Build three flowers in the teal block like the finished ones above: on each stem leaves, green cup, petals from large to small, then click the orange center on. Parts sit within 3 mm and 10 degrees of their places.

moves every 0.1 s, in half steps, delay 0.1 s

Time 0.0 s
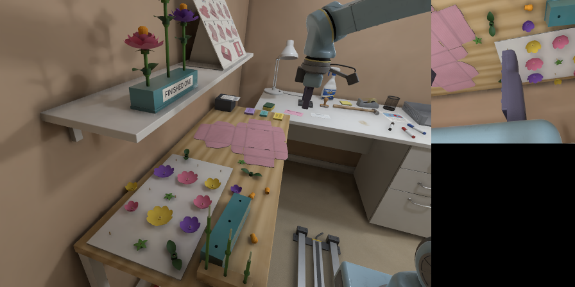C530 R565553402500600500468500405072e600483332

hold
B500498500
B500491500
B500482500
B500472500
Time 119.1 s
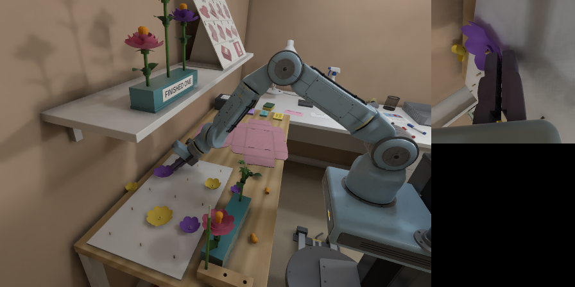C530 R466629428427566483560574529002e553532430

hold
R500498500
R500484500
R500472500
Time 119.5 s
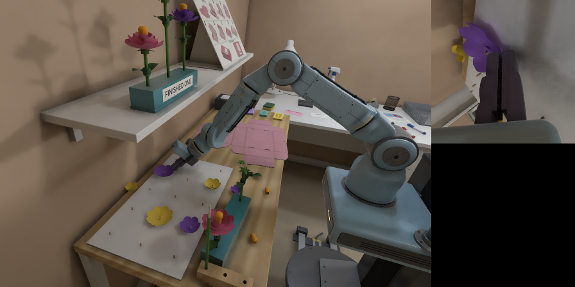C530 R466629428427566483560574529001e554532431

R500480500
hold
R500500500
hold
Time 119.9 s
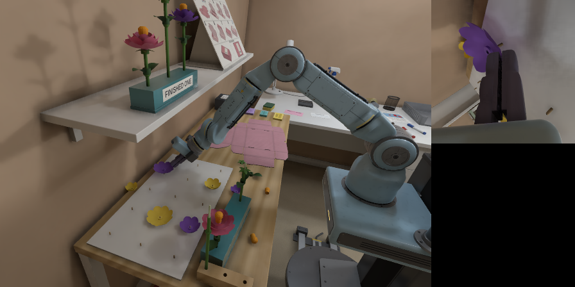C530 R466625428427566483560574529001e555529431

R500498500
R503490499
R509478495500498500500
R524464487500494500500
R542454478502488501500
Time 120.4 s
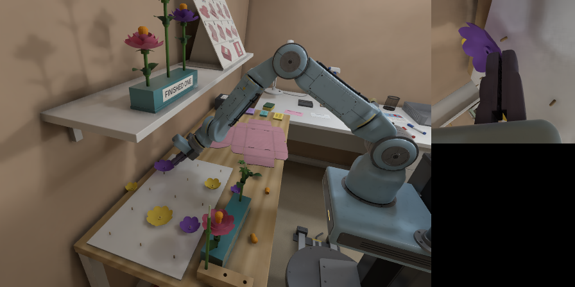C530 R468621427427566482560574530001e557527431

R559442467504478500500
R574438459506468501500
R579436457506464501500
R579434454504464500500
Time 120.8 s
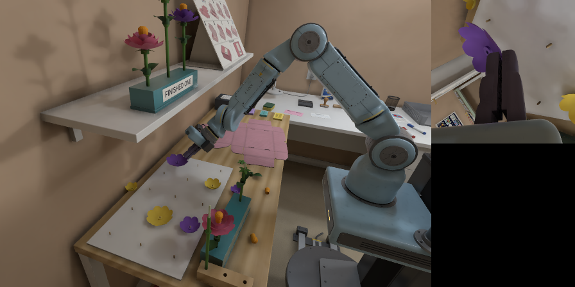C530 R481609419430566472552573543001e567514433

R577430453504466500500
R574430454503468499500
R572430453502470496500
R573430451502474496500
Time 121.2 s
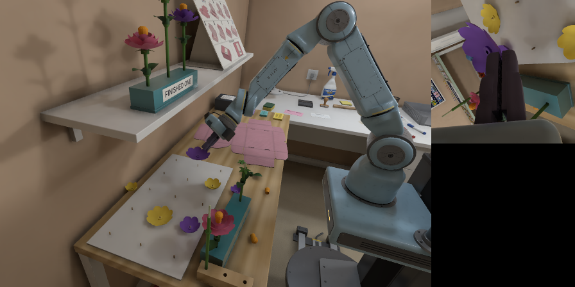C530 R498594409439567458540572557001e582501433

R578434447501476494500
R579442443499478493500
R578456445499480493500
R574470450501484494500
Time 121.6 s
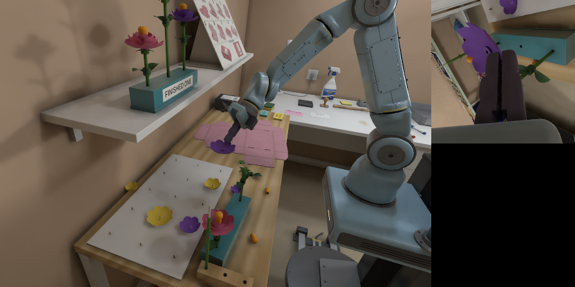C530 R515580398450570449532570564001e598490423

R562488457500490496500
R548502466499494497500
R527514482
R512516493
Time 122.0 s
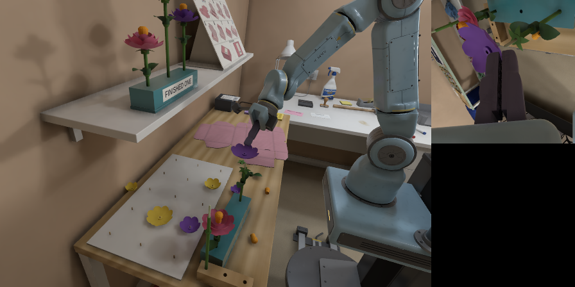C530 R527579390455571446530569566001e607485417

R504510497
hold
hold
hold
R499504502501500498500
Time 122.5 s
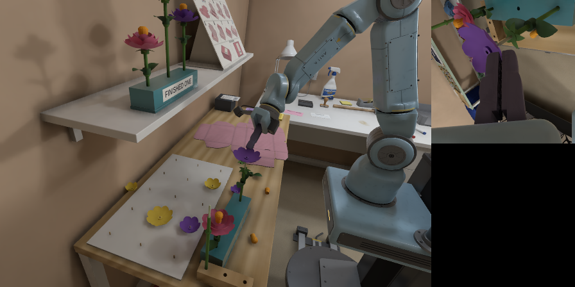C530 R528580389455571446530569566001e607485417

R497510501502498496500
R497512501
R500512500
R502512501e494504513
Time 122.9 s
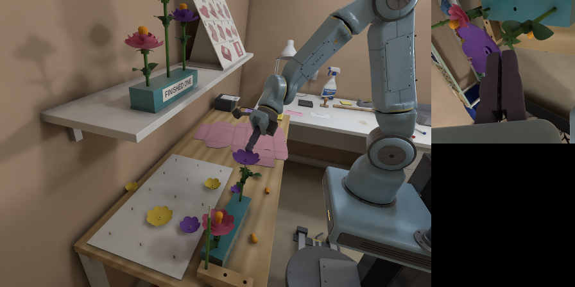C530 R528582389457572446530568567001e605486418

R500512500e491504513
R500514500
R500518500
R500518500
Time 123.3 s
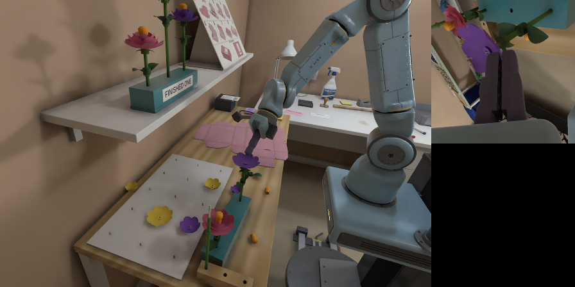C530 R528585389457572446530568567001e603487420

R498516499
R498514499
R500510500
hold
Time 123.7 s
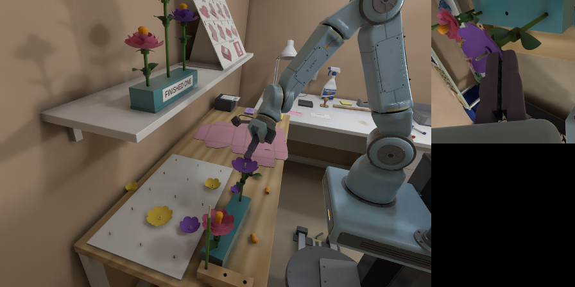C530 R528589389457572446530568567001e600488422

hold
hold
R500500500500500500510
R500500500500500500506
hold
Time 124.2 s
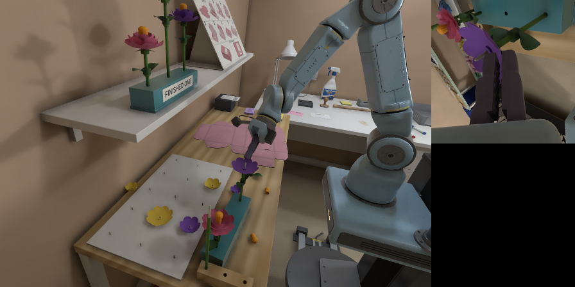C530 R528589389457572446530568567010e600488422

hold
R503498504
R506496510
R512488517
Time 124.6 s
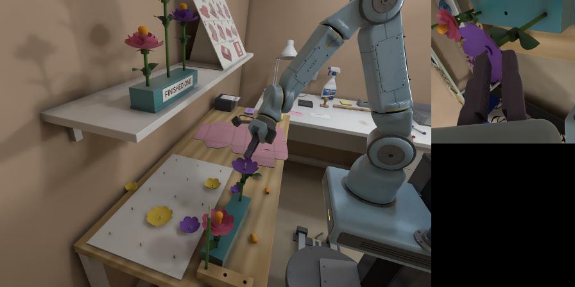C530 R528589390457572446530568567012e600488422

R514478521
R515470523502502501500
R510468525
R494474521504502502500
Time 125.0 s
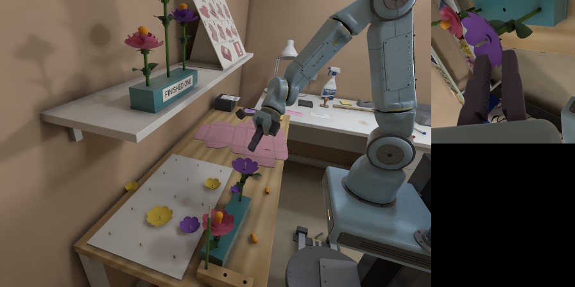C530 R531584394456572447530568567012e606486420

R471486517507500504500
R453504515513498504540
R439520515522496504540
R436530522530494508540
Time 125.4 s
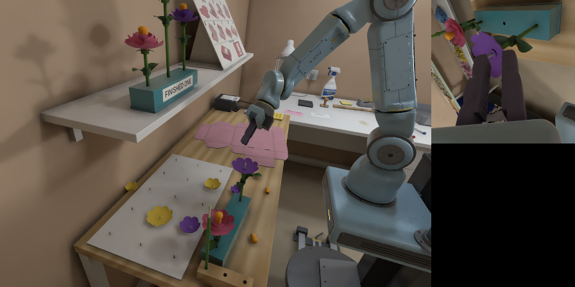C530 R524582398454575452528563572016e606486420

R438536534532492511540
R444540537530490512531
R452542525526486511500
R459542502523482507500
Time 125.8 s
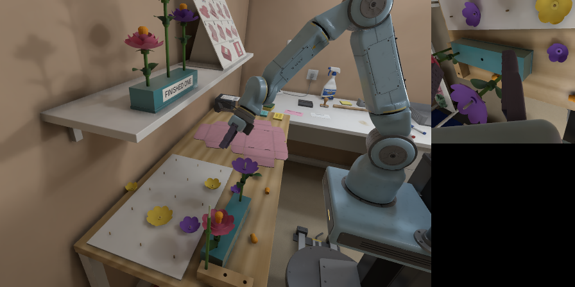C530 R511590405451581466518547586066e594491422

R460540478522480504500
R459536457522476500500
R466530447521472497500
R469526440521470495500
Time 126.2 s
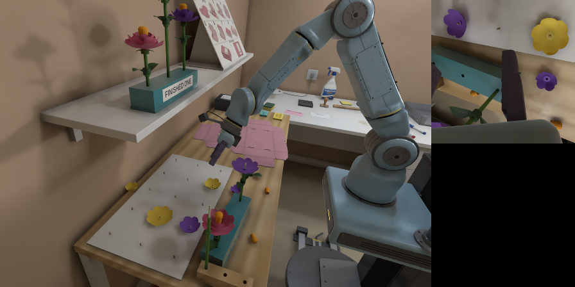C530 R502598399455585472502532595066e583497418

R474524445519472494500
R476524444520472492500
R476526446518472491500
R476528446520472492500e465532445
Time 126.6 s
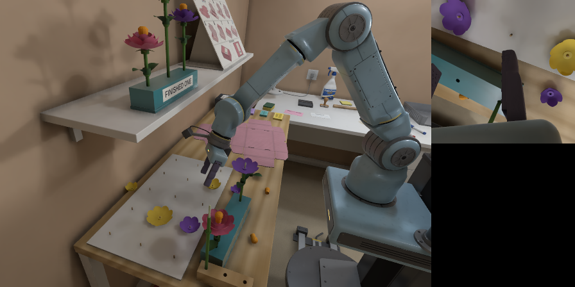C530 R496604387466591476482518597066e574502403

R476528450520472492500e468534446
R477532448519474494500
R477540448517476497500
R477544455514480498500
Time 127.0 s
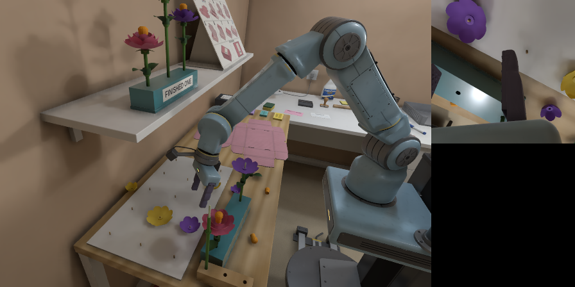C530 R491611375475595484462506592066e567510390

R482542469510490498500
R487534480505496498500
R494524490
R497516496
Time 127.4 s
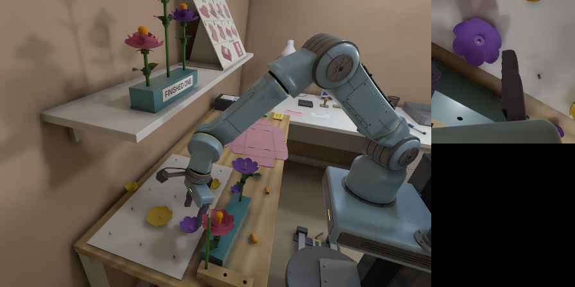C530 R487620369478597488456501590066e561518382

hold
hold
hold
R497510501497500501500
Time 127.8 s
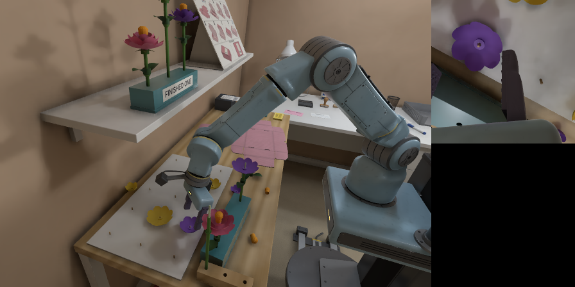C530 R487621369477597488456501590066e560519381

R497520501
R497526501
R496526498500498500500
R495522497
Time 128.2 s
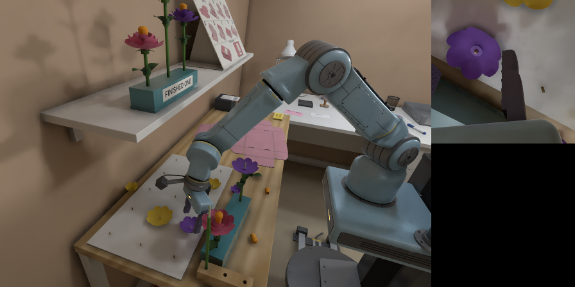C530 R486625368477596487456502590066e558521382

R497516496
R501508494
R503506495
R501504498
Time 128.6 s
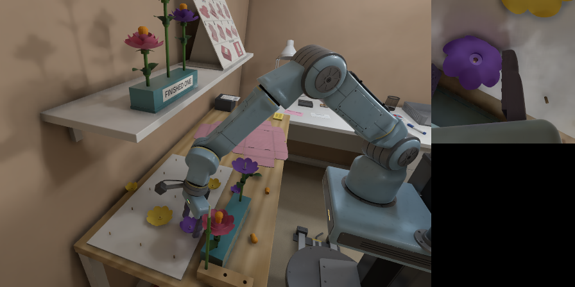C530 R486628368477596487455502589066e557524382

hold
R500500500500500500489
hold
hold
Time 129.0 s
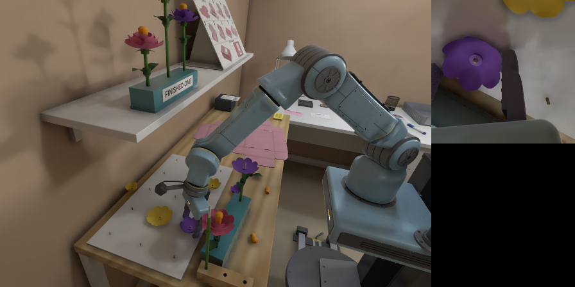C530 R486629368477596487455502589059e557524382

hold
hold
hold
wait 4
R500486500
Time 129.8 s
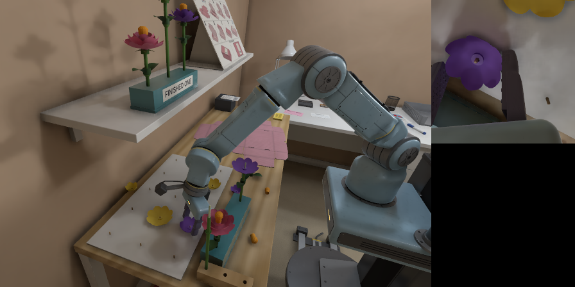C530 R486628368477596487455502589055e557524382

R500474500502502501500
R500478500
hold
hold
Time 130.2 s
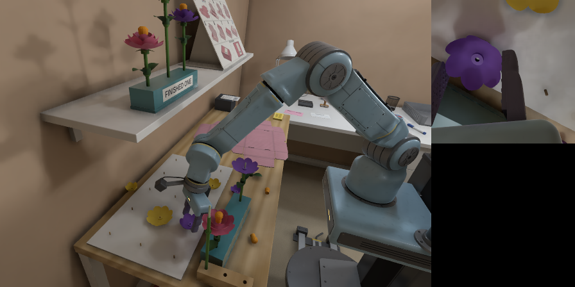C530 R486625367477596487456501590055e558522381

hold
R501490503
R503480508499498502500
R508462515497494505500
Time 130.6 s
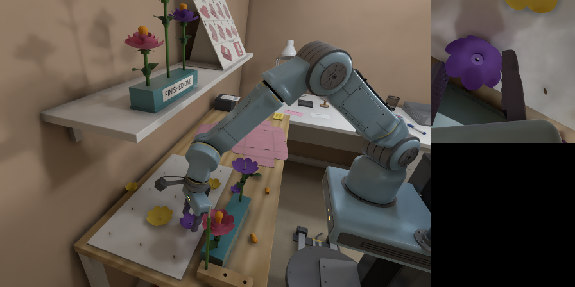C530 R486624368477596488456501590055e559522381

R514446522496488509500
R522428524491482513500
R525418517489478517500
R526410502486476520500e553440578
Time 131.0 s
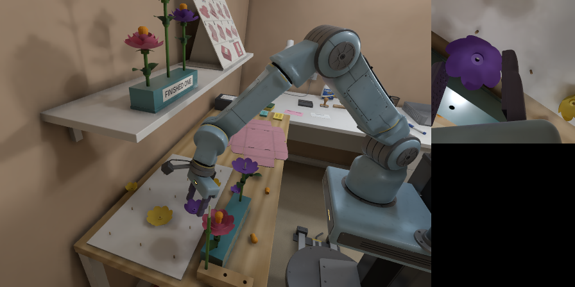C530 R489613372471594482448501585055e565512390

R529410483487474518500e552448570
R530412470488478514500e555454543
R534410459490482511500
R537416460496490504500
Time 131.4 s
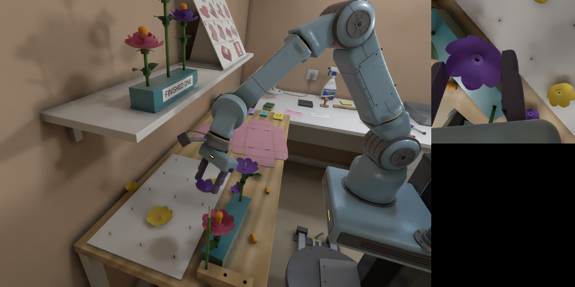C530 R496593369463587467433500574055e577500403

R541422471501496498500
R545436491506502492500
R546450516512506488500
R551466545514512485500
